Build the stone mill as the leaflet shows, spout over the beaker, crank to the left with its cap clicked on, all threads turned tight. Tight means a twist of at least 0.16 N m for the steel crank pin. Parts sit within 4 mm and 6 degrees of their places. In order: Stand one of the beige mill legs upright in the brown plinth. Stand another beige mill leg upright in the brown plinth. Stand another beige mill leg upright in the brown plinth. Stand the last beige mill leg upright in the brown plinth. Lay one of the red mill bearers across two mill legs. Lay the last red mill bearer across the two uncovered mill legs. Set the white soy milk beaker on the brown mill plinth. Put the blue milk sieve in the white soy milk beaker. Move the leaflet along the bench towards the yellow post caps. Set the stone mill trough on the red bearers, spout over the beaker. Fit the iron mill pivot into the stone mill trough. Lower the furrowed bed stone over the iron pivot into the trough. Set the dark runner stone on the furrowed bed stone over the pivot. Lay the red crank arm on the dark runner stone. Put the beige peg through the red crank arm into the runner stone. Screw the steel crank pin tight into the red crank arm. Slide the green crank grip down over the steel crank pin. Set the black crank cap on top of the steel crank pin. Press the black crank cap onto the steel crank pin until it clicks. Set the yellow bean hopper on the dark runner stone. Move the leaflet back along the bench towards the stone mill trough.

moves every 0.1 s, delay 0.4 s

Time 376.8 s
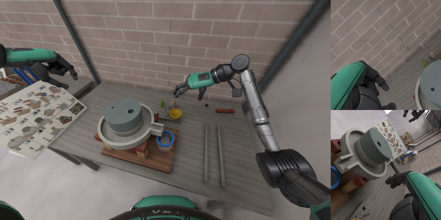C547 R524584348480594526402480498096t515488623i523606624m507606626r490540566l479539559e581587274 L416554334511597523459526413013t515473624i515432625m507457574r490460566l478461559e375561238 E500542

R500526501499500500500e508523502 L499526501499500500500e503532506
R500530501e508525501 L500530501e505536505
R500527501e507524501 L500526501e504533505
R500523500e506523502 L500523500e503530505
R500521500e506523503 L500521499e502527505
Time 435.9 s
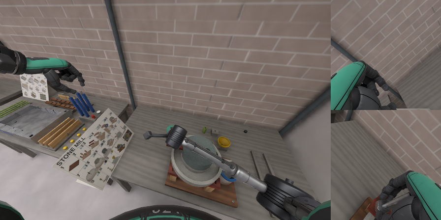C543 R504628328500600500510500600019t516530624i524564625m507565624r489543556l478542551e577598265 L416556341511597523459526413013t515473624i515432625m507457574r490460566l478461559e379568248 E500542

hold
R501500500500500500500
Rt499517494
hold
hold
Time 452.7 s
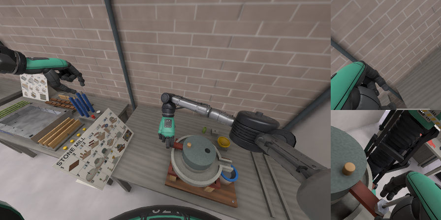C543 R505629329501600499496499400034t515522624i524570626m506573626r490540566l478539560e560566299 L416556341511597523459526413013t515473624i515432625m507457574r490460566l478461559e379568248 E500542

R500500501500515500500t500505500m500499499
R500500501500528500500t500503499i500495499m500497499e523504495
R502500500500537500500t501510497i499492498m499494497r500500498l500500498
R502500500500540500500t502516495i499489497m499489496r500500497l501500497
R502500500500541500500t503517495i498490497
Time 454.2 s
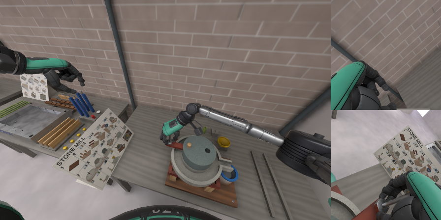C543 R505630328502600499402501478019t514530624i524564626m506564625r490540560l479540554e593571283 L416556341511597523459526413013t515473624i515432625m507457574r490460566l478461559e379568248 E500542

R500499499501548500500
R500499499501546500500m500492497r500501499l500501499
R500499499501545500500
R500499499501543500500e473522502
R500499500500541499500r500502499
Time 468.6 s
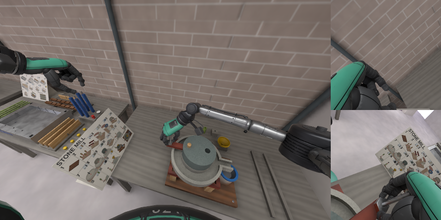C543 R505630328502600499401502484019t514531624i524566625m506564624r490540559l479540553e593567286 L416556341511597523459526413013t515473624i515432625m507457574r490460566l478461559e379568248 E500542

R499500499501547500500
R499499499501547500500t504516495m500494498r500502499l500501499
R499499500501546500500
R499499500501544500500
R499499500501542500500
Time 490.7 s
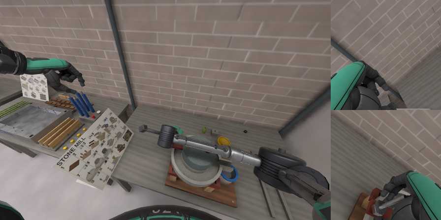C543 R505627328501600501533499594035t513522624i523572625m506572625r490542558l478541553e579586281 L416556341511597523459526413013t515473624i515432625m507457574r490460566l478461559e379568248 E500542

R500498501500462501500
R500498501500478501500r500500502l500500501
R500499501500491501500l500500501
hold
Rr500499501
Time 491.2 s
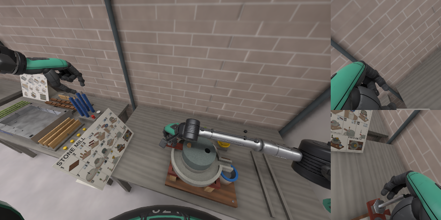C543 R504627328502600500444501583042t515519624i523576626m506575626r490541564l478540558e597573278 L416556341511597523459526413013t515473624i515432625m507457574r490460566l478461559e379568249 E500542

Rl501499501
hold
hold
R500501499
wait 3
R501502500500496500500t500505500i500495500m500494500
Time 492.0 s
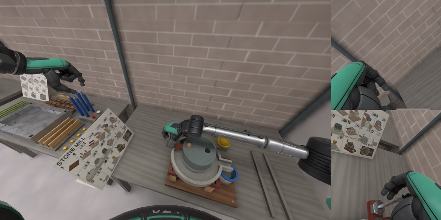C543 R505627328501600500433501574042t515519624i523576626m506575626r490540566l479539560e600570278 L416556341511597523459526413013t515473624i515432625m507457574r490460566l478461559e379568248 E500542

R501504500499492500500
R501506500499489500500i500494500m500494500
R500506500500489500500t500504500i500494500m500494500
R500505500t500504500i500494500m500494500
Rt500504500i500494500m500494500
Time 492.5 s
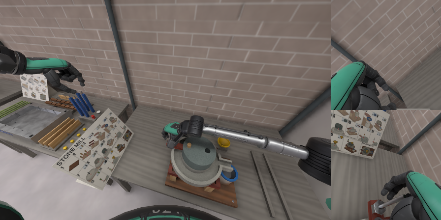C543 R505628328501600500432501573040t515519624i523575626m506574626r490540566l479539560e600570278 L416556341511597523459526413013t515473624i515432625m507457574r490460566l478461559e379568248 E500542

R500502499t500504500i500499500m500499500
Rt500504500
Rt500501500i500497499m500498499
R500500499t501510497i499491498m500492497r500500499l500500499
Rt502520493i498485496m500487495r500500497l500500497
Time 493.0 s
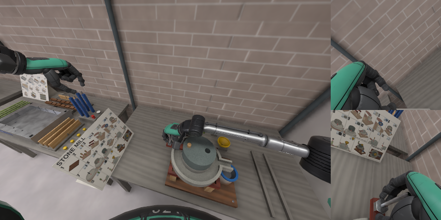C543 R505630328501600500423501563025t515526624i524567626m506565626r490540566l479539560e600569278 L416556341511597523459526413013t515473624i515432625m507457574r490460566l478461559e379568248 E500542

R500500499500499500500t503527490i498483495m500485494l501500497
Rr500500497
Rt503527490r500500497l501501497
hold
R500500500500501500500r500500497
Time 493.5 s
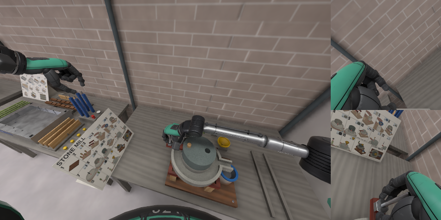C543 R505630327501600499423501564021t515528624i524565626m506563625r490540565l479539559e600569278 L416556341511597523459526413013t515473624i515432625m507457574r490460566l478461559e379568248 E500542

R500500500500503500500r500500497l500500498
R500499500500505500500
R500500500500507500500r500501497l500500498
R500500500500508500500
R500500500500508500500
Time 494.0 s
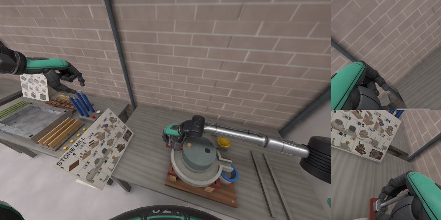C543 R505630327501600500422501563020t515529624i524564626m507563625r490540561l479540555e600569278 L416556341511597523459526413013t515473624i515432625m507457574r490460566l478461559e379568248 E500542

R500500500500507500500t505527490m499486494r499501499l500501499e499501501
R501500500500507500500
R501500500500507500500
R501500500500508500500t507527490r500502499l500501499
R501500500500507500500
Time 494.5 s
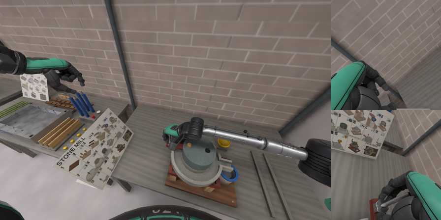C543 R504630327500600500431501572019t513529624i524563626m507563625r491541557l479540552e600571278 L416556341511597523459526413013t515473624i515432625m507457574r490460566l478461559e379568249 E500542

R500500500499505499500t509527490
hold
hold
Rt510527490i497485495
hold
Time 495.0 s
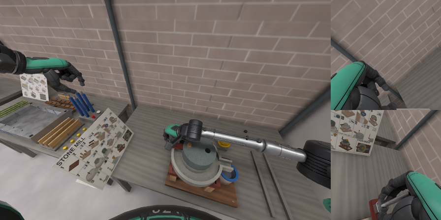C543 R505630327500600500440500580018t512530624i525563626m507563625r490543556l478541551e599572277 L416556341511597523459526413013t515473624i515432625m507457574r490460566l478461559e379568248 E500542

hold
R500500499500503500500
R500500499500506500500t511527489
R500500499500508500500
R499500500500508500500
R499500500500508500500t512526490i495484494
R499500500500507500500
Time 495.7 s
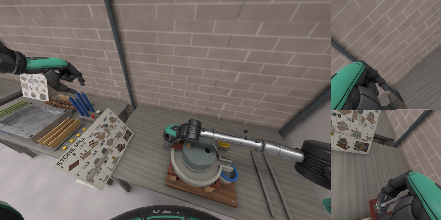C543 R505630328501600499442501582018t512530624i525563626m507562625r490543556l478542551e598572278 L416555341511597523459526413013t515473624i515432625m507457574r490460566l478461559e379568248 E500542

R499500500500506500500
R499500500500504500500t513527489
R499500499499503500500
R499500499499503500500
R499500499500503500500
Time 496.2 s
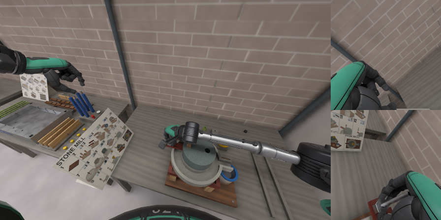C543 R505630328500600500453501588017t512530624i524563626m507561625r490543556l478542551e597575277 L416555341511597523459526413013t515473624i515432625m507457574r490460566l478461559e378568249 E500542

R499500499500503500500t514527489
R499500499500503500500
R500500500500499500500
hold
Rt515527489
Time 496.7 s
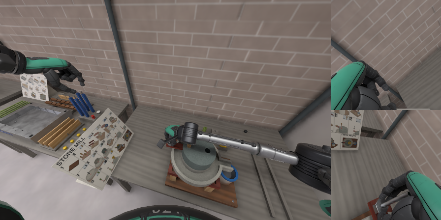C543 R505630328500600500458500591017t512530624i524563626m507561625r490543556l478542551e596575277 L416555341511597523459526413013t515473624i515432625m507457574r490460566l478461559e378568248 E500542

hold
hold
R500500500500495500500
R501500501500491500500
R501500501500492500500
Rm499490496
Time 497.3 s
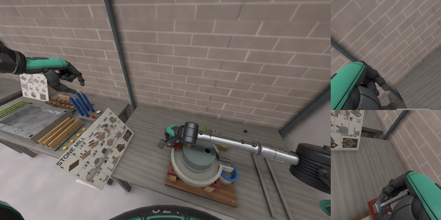C543 R505630328500600500457500590017t514530624i524563626m507561625r490543556l478542551e596575277 L416555341511597523459526413013t515473624i515432625m507457574r490460566l478461559e378568248 E500542

hold
hold
Rt506514496i499491497m500496498
Rt500499500i500499500m500501500
Ri500501500m500502500
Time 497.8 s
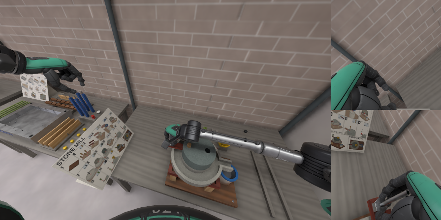C543 R505630328500600500448500586017t517530624i524564626m506559624r490543556l478542551e598574277 L416555341511597523459526413013t515473624i515432625m507457574r490460566l478461559e379568249 E500542

R500499500t500498500i499501500m500502500
R500499500500500500500t501499500i499502500m500503500
R500497500t501498500i500503500m500503500
R500488500t500492500i500508499m500511500r500498504l500499503
R500476500t499490500i500509499m500513500r500499504
R500462500t499493501i500506500m500511501r500498507l501498506
R501453500t499497500l500499504
R505448504r500500504l500500503e505478509
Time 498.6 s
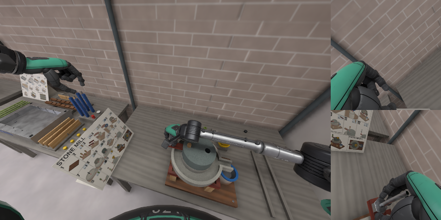C543 R505629328500600500449500586024t516526624i524568626m506563624r490543556l478542551e598574277 L416556341511597523459526413013t515473624i515432625m507457574r490460566l478461559e379568249 E500542

R511451509r500500502l500500502e507476507
R524466521500502500500r500500502
R536484531500504500500
R543494537499505500500r500500502l501500501
R544496538500504500500r500499501
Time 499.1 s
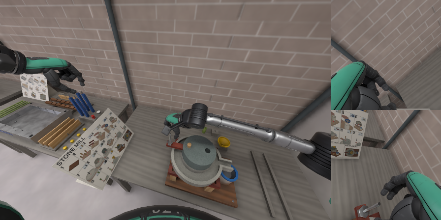C543 R507609329500600500449500586042t515518624i524575626m506575625r490541563l478540557e600567280 L416556341511597523459526413013t515473624i515432625m507457574r490460566l478461559e379568249 E500542

R544497539500504500500l500500501
R544497538500505500500
R543496538500505500500
R544496538501505499500
R544497538500505499500
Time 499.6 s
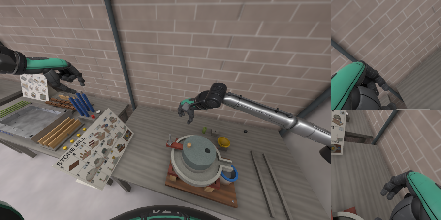C543 R523602343500600499453501588042t515518624i524575626m506575625r490541566l479540559e606560277 L416556341511597523459526413013t515473624i515432625m507457574r490460566l478461559e379568248 E500542

R544497537500505500500e499493505
R543496538501504500500
R543496538501504499500
R543495538500505500500
R543496537500505500500
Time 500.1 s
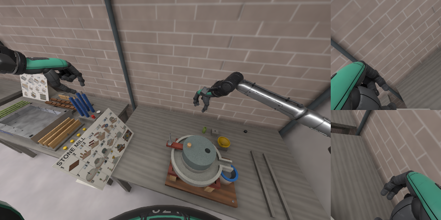C543 R547600365501600498462502592042t515518624i524575626m506575625r490540566l478540559e609557276 L416556341511597523459526413013t515473624i515432625m507457574r490460566l478461559e379568249 E500542

R542497536501505499500
R538497533501504499500
R532496528501504499500
R525498522
R515499513
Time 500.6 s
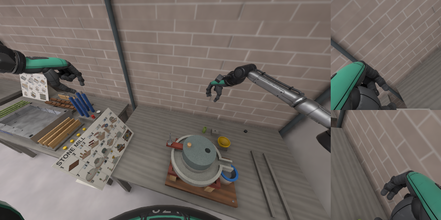C543 R569598384501600498469502595042t515518624i524575626m506575625r490540566l478540559e605554281 L416555341511597523459526413013t515473624i515432625m507457574r490460566l478461559e379568249 E500542

hold
R500499500500501500500
hold
hold
R500501500 L500501500
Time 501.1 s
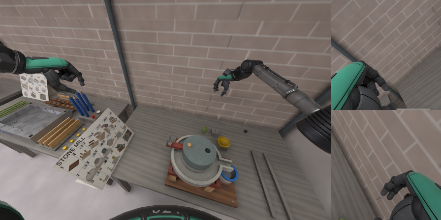C543 R582597395501600499472502596042t515518624i524575626m506575625r490540566l478540559e596552289 L416555341511597523459526413013t515473624i515432625m507457574r490460566l478461559e379568248 E500542

R500504500 L500504500
R500509500e499512500 L500508500e500508500
R500514500e499520500 L500513500e499513501
R500520499e499527500 L500519500e499519501
R500520500e499528500 L500520500e500521501
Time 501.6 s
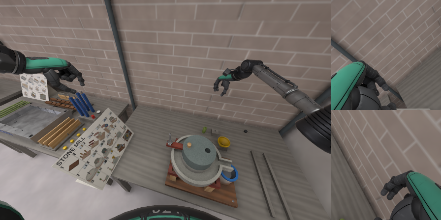C543 R582597395501600499473502596042t515518624i524575626m506575625r490540566l478540559e596552289 L416556341511597523459526413013t515473624i515432625m507457574r490460566l478461559e379568249 E500542

R500524500e498529501 L500524500e501524500
R500526500e498529501 L500526500e501525499
R500524500e499527501 L500523500e500523500
R500520500e501525501 L500520500e499521501
R500520500e501525501 L500520500e499522502
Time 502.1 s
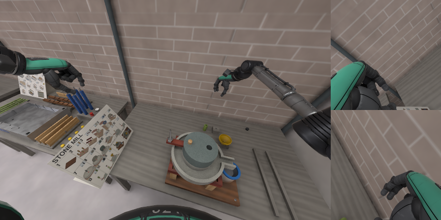C543 R582598395501600499473502596042t515518624i524575626m506575625r490540566l478540559e595555289 L416556341511597523459526413013t515473624i515432625m507457574r490460566l478461559e379568248 E500542

R500522500e501526501 L500522500e500523502
R500521500e501525501 L501521500e500522502
R500520500e502524501 L500520500e499521502
R500521500e502525501 L500520500e499522503
R500521500e502527502 L500521500499500500500e500523503
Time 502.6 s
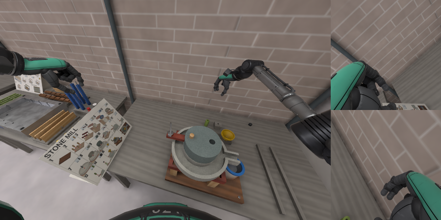C544 R582599393501600499473502596042t515518624i524575626m506575625r490540566l478540559e595557288 L416557339511597523459526413013t515473624i515432625m507457574r490460566l478461559e379569246 E500542

R500521500e502526502 L500521500e500523503
R500520500e502525502 L500520500e500522502
R500521500499500500500e502525502 L500521500e500523501
R500523499e502526502 L500522500e500524502
R500522500e503527501 L500523500e500525502
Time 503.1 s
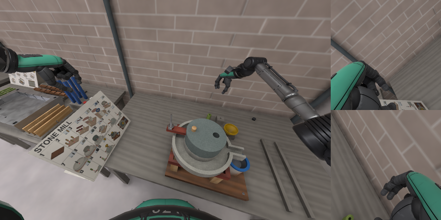C545 R582599390501600499474502596042t515518624i524575626m506575625r490540566l478540559e596559285 L416556337511597523459525412013t515473624i515432625m507457574r490460566l478461559e379569244 E500542

R500523500e503528501 L500522500e500525503
R501522500e504528501 L500522500e500525503
R500522500e504528501 L500522500e500525504
R500523500e504529502 L500523500e501527503
R500524500e503529502 L500523500e501527504
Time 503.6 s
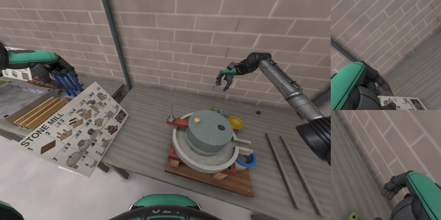C548 R582598386501600498474502596042t515518624i524575626m506575625r490540566l478540559e597559282 L416555333511597522459525412013t515473624i515432625m507457574r490460566l478461559e379568241 E500542

R500522500e503529502 L500522500e501526504
R500521500e504528502 L501522500e500526504
R500521499e504529502 L501522500e500526504
R500522500e504529502 L500522500e501527505
R500521500e503529502 L500521499e501527505
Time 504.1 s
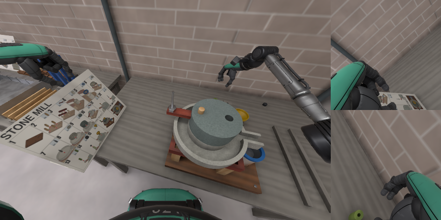C550 R582596381501600498474502596042t515518624i524575626m506575625r490540566l478540559e599560277 L416554328511597522459525412013t515473624i515432625m507457574r490460566l478461559e379568238 E500542

R500521500e504529502 L500521499e501527505
R500518499e504529502 L500518499e499525506
R500514500e504528503 L500514499e498522508
R500509500501499500500e503521503 L500509499501500500500e498516506
Re501513501 L500505499e500510503
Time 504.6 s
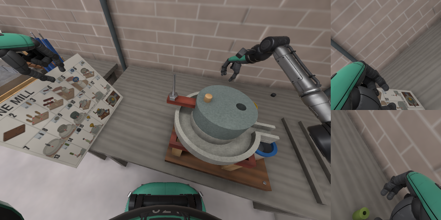C553 R582594376501600498474502596042t515518624i524575626m506575625r490540566l478540559e601562273 L416551322511597522459525412013t515473624i515432625m507457574r490460566l478461559e379569235 E500542

R500498499
L500500499
hold
hold
hold
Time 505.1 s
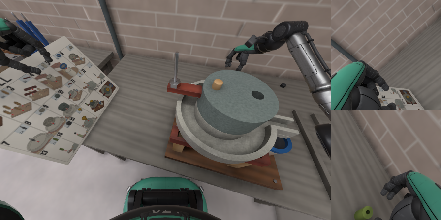C557 R582587370501600499473501596042t515518624i524575626m506575625r490540566l478540559e603562268 L416545316511597523459526413013t515473624i515432625m507457574r490460566l478461559e379566232 E500542

R500510500
R500517500500501500500
R500521500
R500516500
R500510499
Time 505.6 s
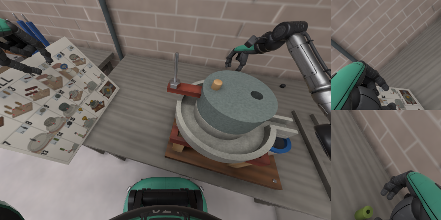C556 R582588370501600499473501596042t515518624i524575626m506575625r490540566l478540559e603562268 L416546317511597523459526413013t515473624i515432625m507457574r490460566l478461559e379567232 E500542

hold
hold
hold
Re505493499
Re510486499
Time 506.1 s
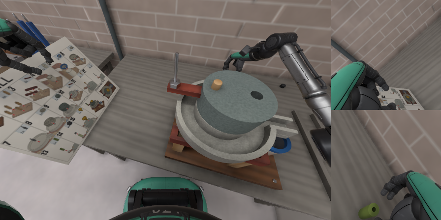C556 R582595370501600499474501597042t515518624i524575626m506575625r490540566l478540559e602565267 L416546317511597523459526413013t515473624i515432625m507457574r490460566l478461559e379567232 E500542

R500499501e512481499
Re511481499
Re510481499
Re509483498
hold
hold
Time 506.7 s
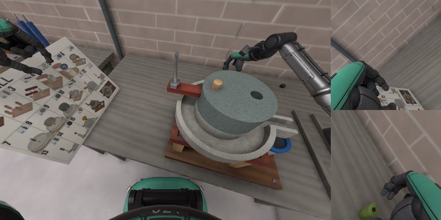C556 R582595370501600499474501596042t515518624i524575626m506575625r490540566l478540559e605560267 L416546317511597523459526413013t515473624i515432625m507457574r490460566l478461559e379567233 E500542

hold
R501510499
R501521498
R500527498
R500525500
R500521500
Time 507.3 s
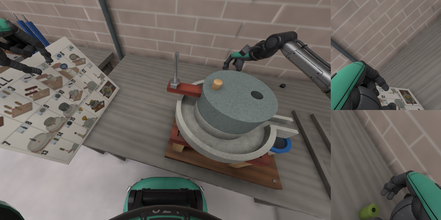C556 R582595370501600499474501597042t515518624i524575626m506575625r490540566l478540559e609554266 L416546317511597523459526413013t515473624i515432625m507457574r490460566l478461559e379567232 E500542

R500516499
R499509499
hold
R500500500
hold
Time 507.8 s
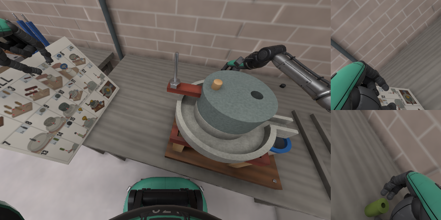C556 R582606370501600499474502596042t515518624i524575626m506575625r490540566l478540559e608557265 L416546317511597523459526413013t515473624i515432625m507457574r490460566l478461559e379567232 E500542

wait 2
Rt500502501i500496500m500497500
Rt500504501i500494500m500495500
Rt500505500i500494500m500495500
Rt500506500i500493500m500495500
Rt500506500i500493500m500495500
Rt500505500i500493500m500495500
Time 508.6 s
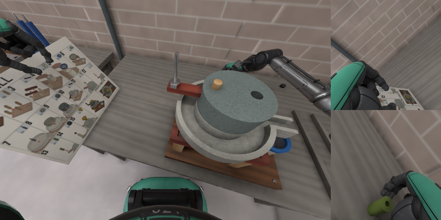C556 R582608370501600499474501596041t515518624i524575626m506575625r490540566l478540559e608558265 L416546317511597523459526413013t515473624i515432625m507457574r490460566l478461559e379567232 E500542

Rt500505500i500493500m500495500
Rt500501500i500498500m500495500
Ri500499499m500495500
Rt500501499m500494500
Rt501510497i499493498m500498498
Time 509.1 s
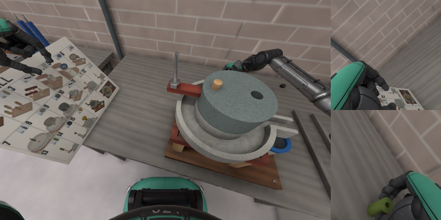C556 R582608370501600499474501596024t515526625i524564626m506566625r490540566l478540559e608558265 L416546317511597523459526413013t515473624i515432625m507457574r490460566l478461559e379567232 E500542

Rt501516496i499490498m500496498r500500497l501500498
R500498500t501518496i499490498m500496497
R499490500500499500500t502516496r500500497l501501497
R498479499500498500500m500494497r500500497
R496465498500495500500r500500497l500500498
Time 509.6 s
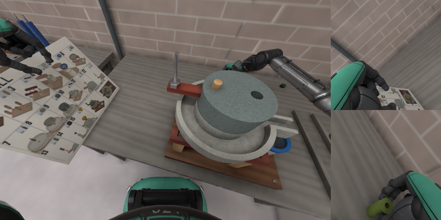C556 R582608370501600499474501596021t515526624i524562626m506562626r490540566l478540559e608558265 L416546317511597523459526413013t515473624i515432625m507457574r490460566l478461559e379567232 E500542

R494455495500493500500r500500497l500500498e505483502
R492447493500491500500t503516496i497490497r500500497l500500498
R490446491500490500500l500501498
R488446490499489500500t503518495i497489496m500493497r500501497l500501498
R487446489499489500500t504520494i498487496m499492497l500501498
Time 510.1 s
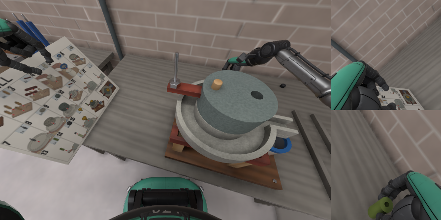C556 R581601369501600499471502596019t514528624i525562626m506562625r490540561l479540556e608556265 L416546317511597523459526413013t515473624i515432625m507457574r490460566l478461559e379567232 E500542

R484446487500490500500l500501498
R482448485500490500500r499501499
R481449483499490500500
R479450482499489500500e496482509
R477452480499489500500r500502499
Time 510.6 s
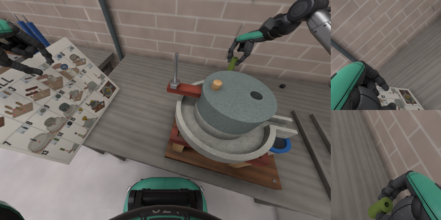C556 R575572365502600499453502588019t514528624i524562626m506562625r490541557l478541552e610548267 L416546317511597523459526413013t515473624i515432625m507457574r490460566l478461559e379567232 E500542

R475454479500490500500
R473456477500490500500
R471458475499490500500
R469461473499489500500
R467464472499489500500
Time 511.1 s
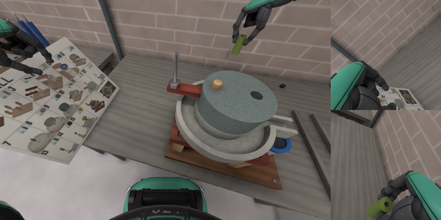C556 R565547356502600499438503578019t515528624i525562626m505561625r490542556l478542551e608540271 L416546317511597523459526413013t515473624i515432625m507457574r490460566l478461559e379567232 E500542

R465467470500489500500
R463470468500490500500
R461475466499490500500e489487509
R460479466499490500500
R460483465499489500500
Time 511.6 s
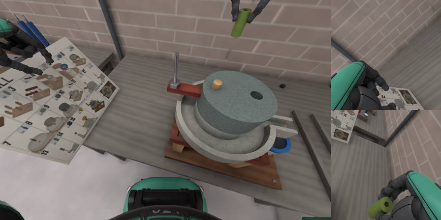C556 R551529344503600499426503567019t515528624i525562626m505561625r490543556l478542551e604533277 L416546317511597523459526413013t515473624i515432625m507457574r490460566l478461559e379567232 E500542

R459486464500489501500
R458491463499490501500
R457495463499490500500
R459500465499490500500i497486495
R462505468500491500500
